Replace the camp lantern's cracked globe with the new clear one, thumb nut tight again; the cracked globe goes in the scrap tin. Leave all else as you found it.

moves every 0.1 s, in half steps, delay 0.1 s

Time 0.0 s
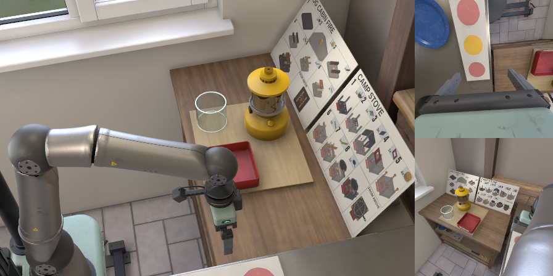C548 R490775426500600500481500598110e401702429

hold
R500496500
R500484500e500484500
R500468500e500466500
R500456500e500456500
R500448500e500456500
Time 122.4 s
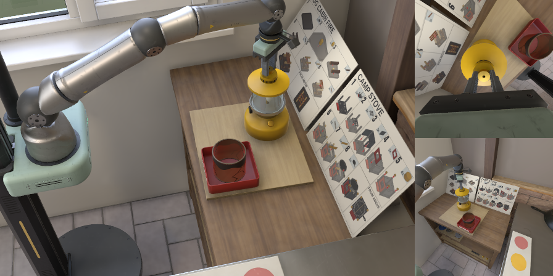C548 R530788578500600501421500438027e446723543

R500500500500610500500
R500500500500610500500
R500500500500610502500
R500500500502610502500
R500500500502610500500
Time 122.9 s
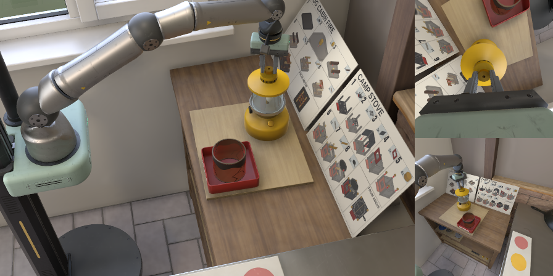C548 R530789578500600501407500538027e444722547

R500500500500610502500
R500500500500610502500
R500500500500610502500
R500500500500610502500
R500500500502610502500e499500508
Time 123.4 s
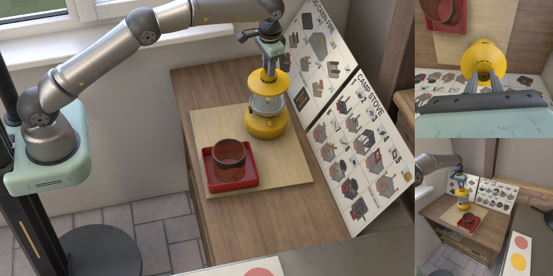C548 R530789578501600501476500597027e443721551

R502500500502610500500
R502500500502610500500
R502500500502610500500
R502500500502610500500
R500500500500610500500
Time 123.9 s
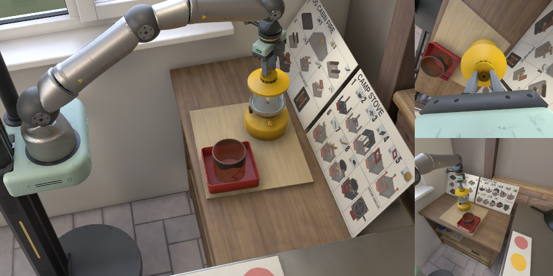C548 R530789578500600500579500562027e442721555

R500500500500610500500
R500500500500610500500
R500500498500610500500
R500500498500610500500
R500500498500610500500
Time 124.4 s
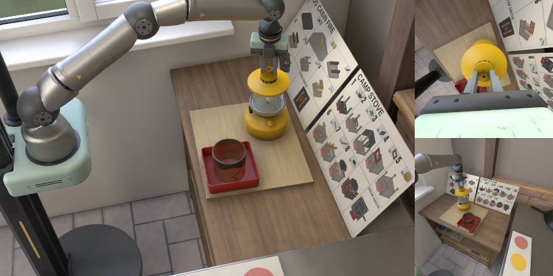C548 R530789578500600500596500473027e441722559

R500500500500602500500
R500500500500564500500
hold
hold
hold
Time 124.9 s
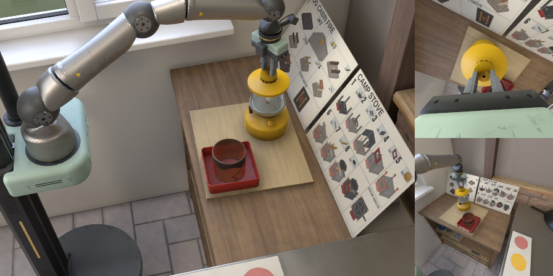C548 R530789578500600500564500423027e441723562

R500500498502500500510
R500500498502500500509
hold
R500500502
R500500502500476500500
R500500500498430500500
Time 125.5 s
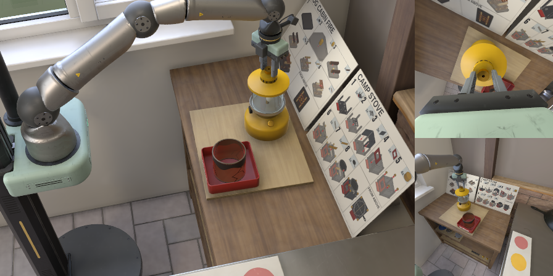C548 R530789578500600501564500423036e441723561

R500500500498400500500
R500500500500392500500
R500500500500390500500
R500500500500390500500
R500500500500390500500
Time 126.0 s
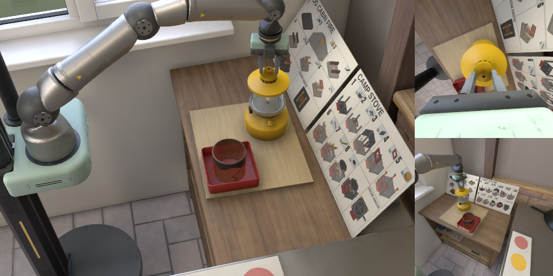C548 R530789578500600500600500499036e441722558

R500500500500390500500
R500500500500390498500
R500498500500390498500
R500498500500390500500
R500500500500392500500
